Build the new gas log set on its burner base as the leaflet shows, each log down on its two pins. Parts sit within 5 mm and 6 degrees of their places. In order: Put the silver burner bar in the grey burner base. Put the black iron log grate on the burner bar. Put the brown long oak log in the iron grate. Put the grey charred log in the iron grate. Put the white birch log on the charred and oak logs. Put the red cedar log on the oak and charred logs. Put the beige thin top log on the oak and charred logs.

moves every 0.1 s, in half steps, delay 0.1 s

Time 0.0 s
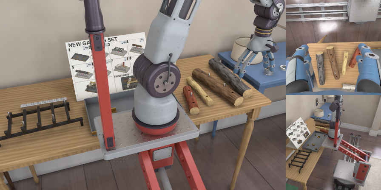C534 R614627481501600499405500470126t518426647i518574647m482574647r482426647e546506451

hold
B500504500
B500513500
B500526500
B500539501
B500549501
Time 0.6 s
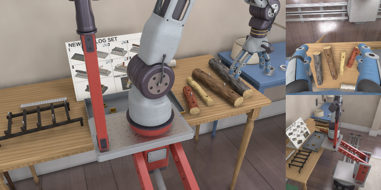C534 R607627479500600499405500470126t518426647i518574647m482574647r482426647e541506450

B500556501
B500561501
B500563501
B500562500
B500557500
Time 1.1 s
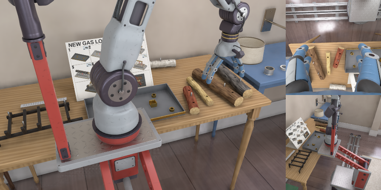C534 R576627469501600499405500469126t518426647i518574647m482574647r482426647e512506440

B500550501
B500541501
B500530500
B500517500
hold
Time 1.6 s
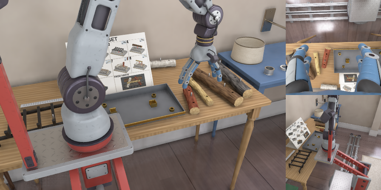C534 R554627462501600499405501469126t518426647i518574647m482574647r482426647e488506432

hold
hold
hold
hold
R487490503500504500500t500503500i500498500m500498500r500502500
R471482507500508500500t500506500i500494500m500494500r500506500
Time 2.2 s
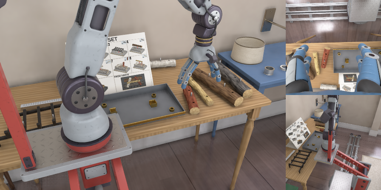C534 R554627462501600499405500469126t518426647i518574647m482574647r482426647e486506432

R445478515500514500500t500509500i500491500m500491500r500509500
R420482521500520500500t500510500i500489500m500489500r500511500
R405484523500524500500t500509500i500489500m500489500r500511500
R398488526500526502500t500507500i500489500m500489500r500511500
R396492527500526502500t500505500i500489500m500489500r500511500
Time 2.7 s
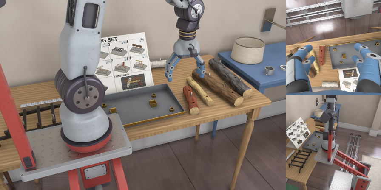C534 R537622466501600499401501484106t518439647i518561647m482561647r482439647e473502429

R396494527502528500500t500505500i500489500m500489500r500511500
R396496527502528500500t500506500i500489500m500489500r500511500
R396498527501526502500t500508500i500489500m500489500r500511500
R396500527500526502500t500508500i500489500m500489500r500511500
R397500525500528502500t500509500i500489500m500489500r500511500
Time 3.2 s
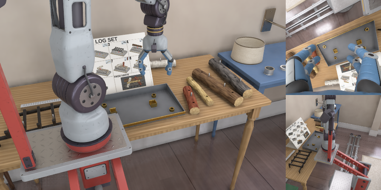C534 R509621474501600499400501509081t518448647i518545647m482545647r482455647e457499422

R396500527501528502500t500509500i500495500m500495500r500505500
R396502527501528502500t500509500i500495500m500495500r500505500
R394504526501526502500t500509500i500496500m500496500r500504500
R396504527501526502500t500505500
R396506527501528502500t500505500
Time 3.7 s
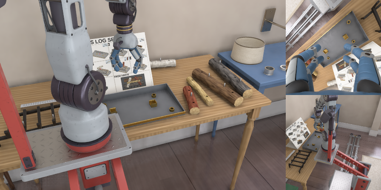C534 R481621481501600499406502534057t518462647i518535647m482535647r482465647e450498415

R396508529500528502500t500503499i500495499m500495499r500505499
R396510529500526502500t500508498i500489497m500489497r500511497
R396510529501526502500t500501500i500499500m500499500r500501500
R396512527501528502500t500500501i500503500m500503500r500497500
R396514527501528502500t500498501i500506501m500506501r500494501
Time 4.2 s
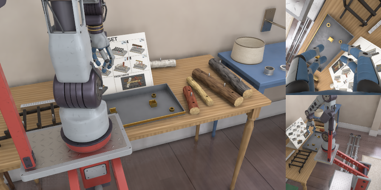C534 R452623488502600499418502557041t518470646i518526645m482526645r482474645e450498418

R396518529501526502500
R396520529501526504500
R398522527499526504500
R398524527500526502500
R398530527501526502500
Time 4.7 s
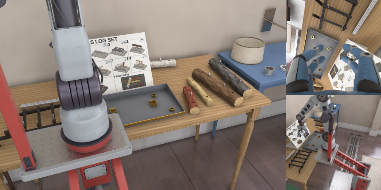C534 R425628495501600499434501575048t518468647i518532646m482532646r482468646e445500431

R400534528501526502500
R402538528500526502500
R402544527500526502500
R407552524501524502500
R414562523502522500500
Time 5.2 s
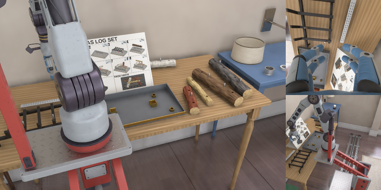C534 R398638502501600499455501589048t518468647i518532646m482532646r482468646e430505448

R422572521500520500500
R431582517500518502500
R449588514501512502500
R465588509501508502500
R480574505500506502500
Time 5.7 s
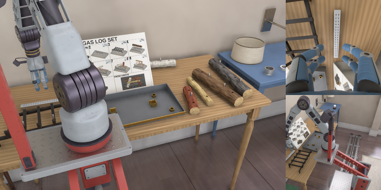C534 R378658507501600499471501596048t518468647i518532646m482532646r482468646e412518464

R493554502
R500528502
R500510502502500500500
R500502500
hold
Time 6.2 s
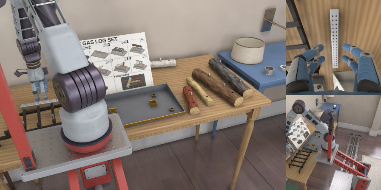C534 R375670508500600500473500596048t518468647i518532646m482532646r482468646e405526471

hold
hold
hold
R500510502t500504500i500497500m500497500r500503500
R497520505t500504499i500495499m500495499r500505499
R497536505t500512497i500483496m500483496r500517496
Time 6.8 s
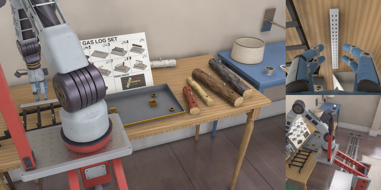C534 R375671508500600500473500596046t518469647i518531646m482531646r482469646e405526471

R497544505t500501500i500499500m500499500r500501500
R497548503t500506499i500493499m500493499r500507499
R498542501t500495501i500507502m500507502r500493502
R500530500t500497501
R500516500
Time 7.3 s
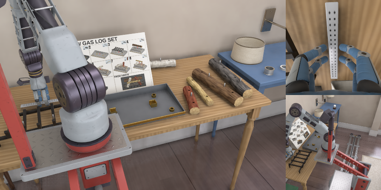C534 R375683509500600500473501596034t518474646i518524645m482524645r482476645e400534477

R500506500
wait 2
Rt500502500i500499501m500499501r500501501
Rt500505500i500495501m500495501r500504501
Rt500509500i500492500m500492500r500508500
Rt500511500i500489500m500489500r500511500
